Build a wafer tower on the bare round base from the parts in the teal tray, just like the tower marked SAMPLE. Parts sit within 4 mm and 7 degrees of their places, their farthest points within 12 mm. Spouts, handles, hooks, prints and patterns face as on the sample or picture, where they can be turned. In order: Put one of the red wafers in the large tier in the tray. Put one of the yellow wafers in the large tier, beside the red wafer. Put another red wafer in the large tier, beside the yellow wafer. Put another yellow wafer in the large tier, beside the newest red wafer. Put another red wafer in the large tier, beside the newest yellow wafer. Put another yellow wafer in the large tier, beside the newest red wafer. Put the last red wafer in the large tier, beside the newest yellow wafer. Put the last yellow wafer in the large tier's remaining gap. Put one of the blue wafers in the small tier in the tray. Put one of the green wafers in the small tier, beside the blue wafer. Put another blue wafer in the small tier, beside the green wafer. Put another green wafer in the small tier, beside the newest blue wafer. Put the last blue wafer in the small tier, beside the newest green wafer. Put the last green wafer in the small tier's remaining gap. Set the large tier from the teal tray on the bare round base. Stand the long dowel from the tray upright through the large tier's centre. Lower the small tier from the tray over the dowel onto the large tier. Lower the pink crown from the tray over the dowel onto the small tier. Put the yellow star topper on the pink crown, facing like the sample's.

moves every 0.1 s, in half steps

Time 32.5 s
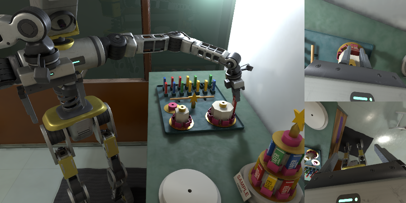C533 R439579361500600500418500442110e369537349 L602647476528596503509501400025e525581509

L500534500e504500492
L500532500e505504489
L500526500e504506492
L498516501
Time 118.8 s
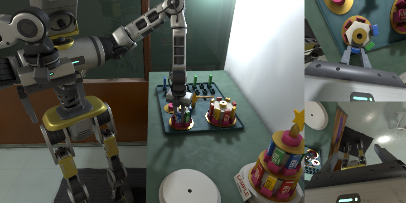C533 R439579361500600500418500442110e369537349 L528654457506599514590500457026e521537485

hold
hold
hold
L500500500
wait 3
L500500500500500500510
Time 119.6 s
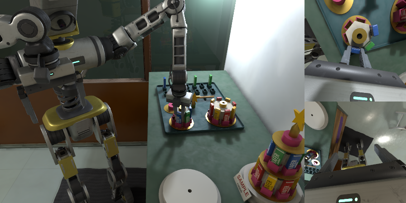C533 R439579361500600500418500442110e369537349 L528654457506599513591500457026e521537485

hold
hold
hold
L500494500
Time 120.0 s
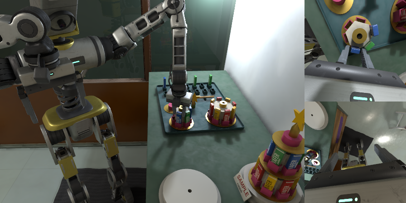C533 R439579361500600500418500442110e369537349 L528654457506599513590500457035e521537485

L501476502
L506456513500504500500
L514442536500514500500
L523446564498522501500
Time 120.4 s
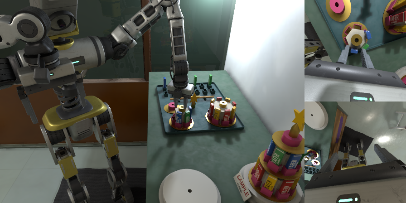C533 R439579361500600500418500442110e369537349 L531644463507599512587500451035e516531492

L532470587497528502500
L535492599497532502500
L537500603497532502500
L538502604498532504500
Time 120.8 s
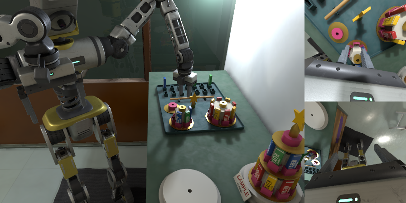C533 R439579361500600500418500442110e369537349 L539642484507600507574500432035e506528510

L538502607499532503500
L538500607499534503500
L537498605499534503500
L537500605498532504500
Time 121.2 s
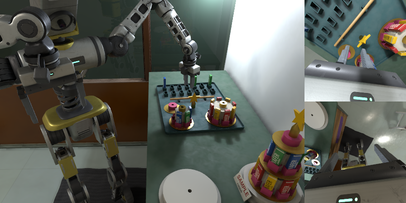C533 R439579361500600500418500442110e369537349 L547642508506600504555500417035e499533523

L537502605499532506500
L538502604501534504500
L537502603499534503500
L536504604499534503500
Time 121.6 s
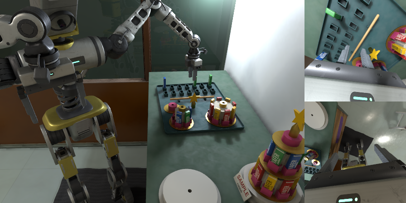C533 R439579361500600500418500442110e369537349 L555642531503600501533500406035e496542532

L537506605501534504500
L536508601501532504500
L532508591499528503500
L527512573501520502500
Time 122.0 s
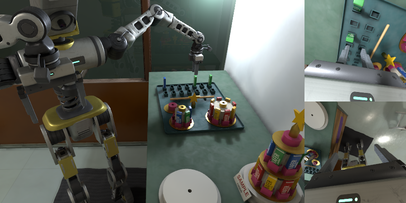C533 R439579361500600500418500442110e369537349 L562644552500600499511499401035e500555535

L517520544503510501500
L508524519502504499500
L503518508
L501510502
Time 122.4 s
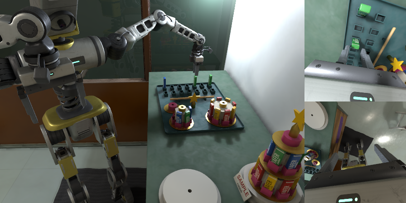C533 R439579361500600500418500442110e369537349 L564648556500600500508500400035e503561535

hold
hold
hold
L500506500
L500514500
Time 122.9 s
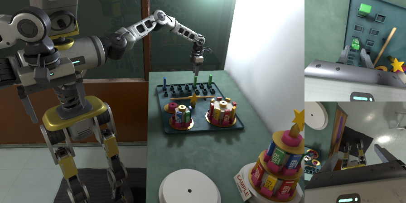C533 R439579361500600500418500442110e369537349 L564649556500600500508500400035e504561534

L500522500500502500500
L500526500
L500524500
L500516500
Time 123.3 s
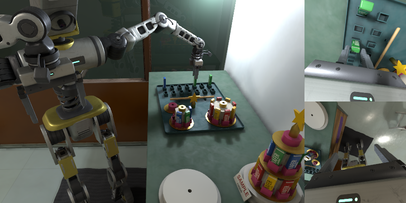C533 R439579361500600500418500442110e369537349 L564654556500600500508500400035e505564534

hold
hold
L500500500
hold
L500500500500500500488
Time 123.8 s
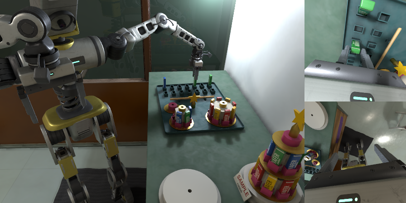C533 R439579361500600500418500442110e369537349 L564655556500600500508500400031e505564533

hold
hold
hold
L500496500
L500482500
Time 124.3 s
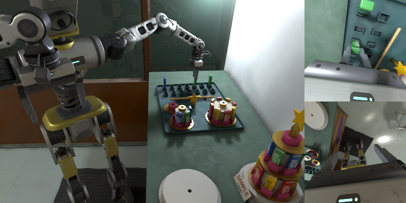C533 R439579361500600500418500442110e369537349 L564654556500600500507500400026e505564533

L499462498e482484512
L491438487e471462514
L484422470e463442513
L472436440
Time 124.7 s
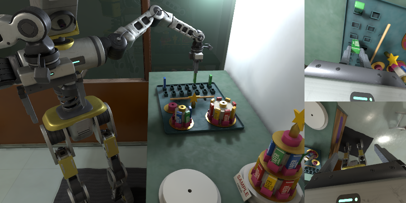C533 R439579361500600500418500442110e369537349 L562640551501600500508500400026e499556536

L460460416
L457474406
L455474405
L454474406
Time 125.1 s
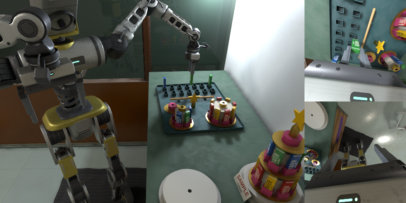C533 R439579361500600500418500442110e369536349 L552634530501600501507501400026e492542535

L454476406
L454478403e483464485
L454480403e487470484
L454486403
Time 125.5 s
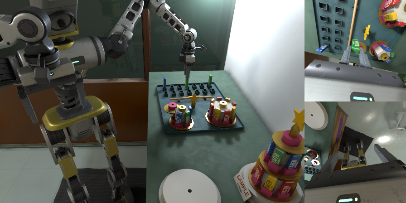C533 R439579361500600500418500442110e369536349 L542629509501600501507501400026e488532531

L454490403498498501500
L454494403
L453498404
L454500403
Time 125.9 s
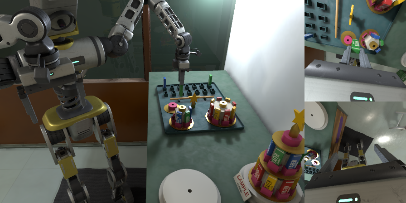C533 R439579361500600500418500442110e369536349 L531628487500600501508501400026e490527525

L454500403
L458500412
L464500425
L475502445
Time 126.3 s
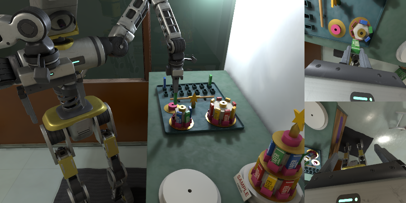C533 R439579361500600500418500442110e369536349 L523628469500600501508501400026e496525517

L484504465
L492506484
L498506494
L502504499
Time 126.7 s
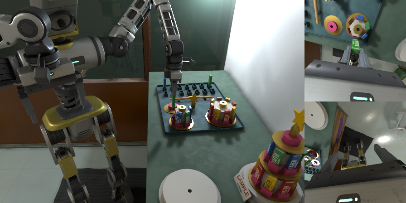C533 R439579361500600500418500442110e369536349 L521629466500600500508500400026e499525514

hold
L500500500
hold
L500504500
L501518502
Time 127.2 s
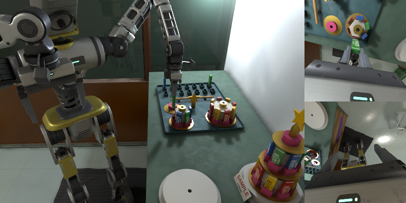C533 R439579361500600500418500442110e369536349 L521630466500600500508500400026e500525514

L501534502e524518493
L503556501502502499500
L504570499
L504562499
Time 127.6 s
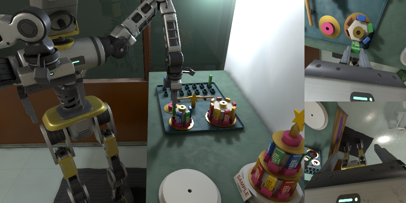C533 R439579361500600500418500442110e369536349 L522643466500600501508501400026e508531510

L503548501
L500540500
L500536500
L500532500
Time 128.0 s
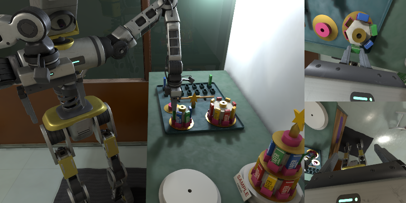C533 R439579361500600500418500442110e369536349 L522652466500600501508501400026e514538509

L500526500
L500514500
hold
L500500500500500500497
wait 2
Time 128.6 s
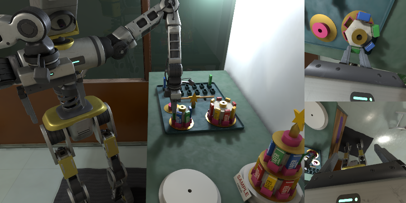C533 R439579361500600500418500442110e369536349 L522654466500600501508501400025e516542509

hold
L500502500500500500509
hold
hold
L500500500
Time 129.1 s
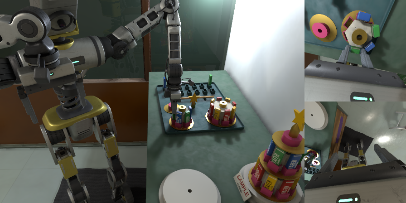C533 R439579361500600500418500442110e369537349 L522655466500600501508501400034e517542509

L500488500
L499470503
L498464526
L493470565499500506500
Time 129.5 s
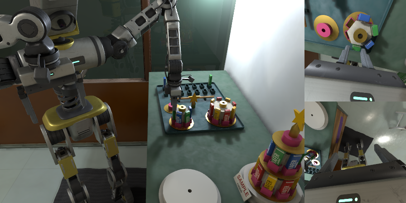C533 R439579361500600500418500442110e369536349 L522649468501600501508501400034e513536509

L490480593498500508500
L490492608499500510500
L488498612501500512500
L489498613501500512500
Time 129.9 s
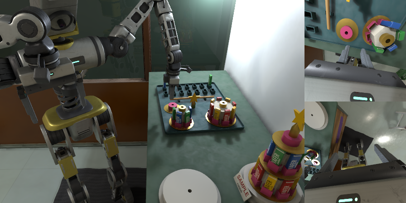C533 R439579361500600500418500442110e369537349 L520647491493600500508500400034e500529518

L487498614501502512500
L487498614499502513500
L486498613499500513500
L486498613501500512500
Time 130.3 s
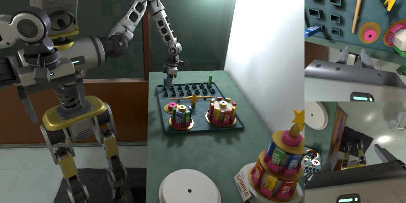C533 R439579361500600500418500442110e369537349 L517646516484599498509499400034e489531529

L486498613501502512500e467520534
L488498612501502512500e472526533
L489498606501500512500e482526527
L490498596501500509500e490524521
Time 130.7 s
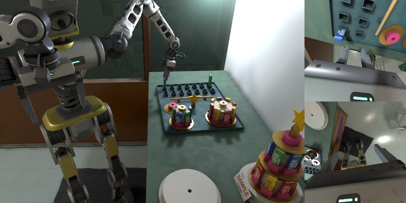C533 R439579361500600500418500442110e369537349 L514646540476597497509499400034e483536536

L492502575502500506500e496522515
L495508547
L498512523501500502500
L500512507
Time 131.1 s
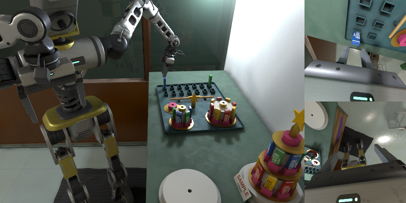C533 R439579361500600500418500442110e369537349 L513647552473596497509500400034e483540538

L501510502
hold
hold
hold
L500506500
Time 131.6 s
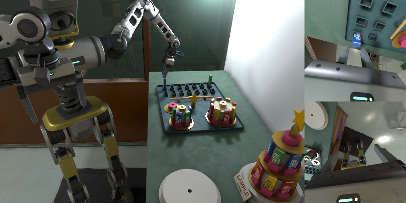C533 R439579361500600500418500442110e369537349 L513648552473596498509500400034e483541539

L500514500
L502524499
L503528501
L501524502
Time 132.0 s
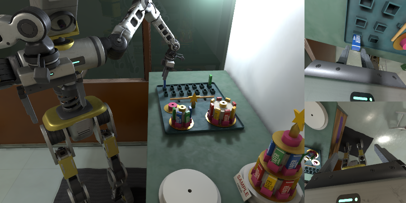C533 R439579361500600500418500442110e369537349 L513653552473596498509500400034e486544539

L500516500
L500508500
L500502500
hold
hold
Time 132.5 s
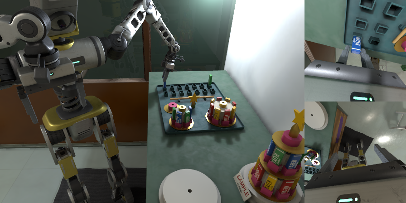C533 R439579361500600500418500442110e369537349 L513655552473596498509500400034e487545539

L500500500500498500489
hold
L500496500500500500500
L500480500
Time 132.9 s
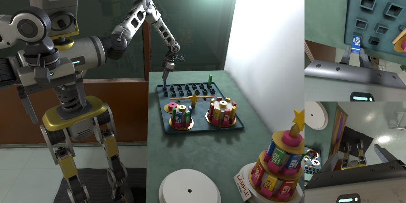C533 R439579361500600500418500442110e369537349 L513655552473596498509500400026e487545539

L499460498
L502438482500502500500
L505426461500506500500
L509444438500518500500e484458480
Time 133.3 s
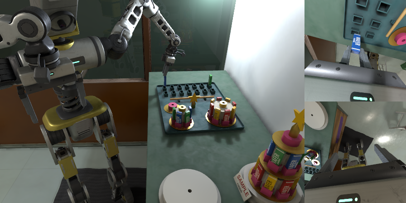C533 R439579361500600500418500442110e369537349 L514643548473596498507500400026e482536536

L513472422500532500500
L514484413498538501500
L514486413498538501500
L513484415500538500500
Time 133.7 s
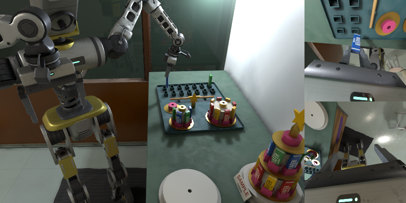C533 R439579361500600500418500442110e369537349 L517637529473596506480500402026e484530531

L513484415500538500500
L515486415500538500500
L515486415498538501500e527502487
L514484416498538501500e528508491
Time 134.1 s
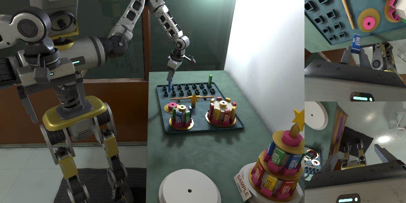C533 R439579361500600500418500442110e369537349 L520634510476596514452500412026e489529527

L514484416500538500500
L515486415500538500500
L514486413500538500500
L514484416498536501500
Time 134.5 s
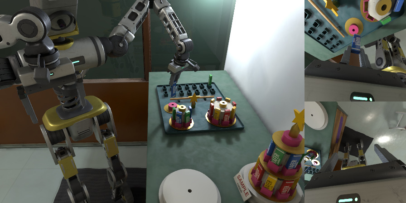C533 R439579361500600500418500442110e369537349 L523630491481596520429501430026e498532523

L514486423497532499500
L512492442499520498500
L508496461500508500500
L503502479
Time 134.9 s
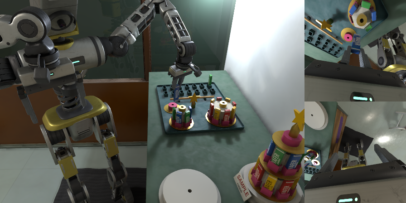C533 R439579361500600500418500442110e369537349 L526628478484596523418500443026e506537520

L502508492
hold
hold
hold
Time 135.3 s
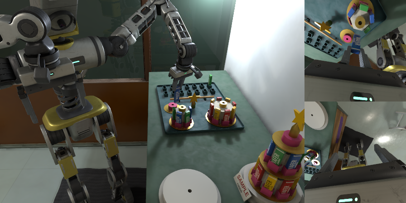C533 R439579361500600500418500442110e369537349 L526629477484596523418500443026e507538519

L500516500
L502536496
L504558495501500497500
L504570495
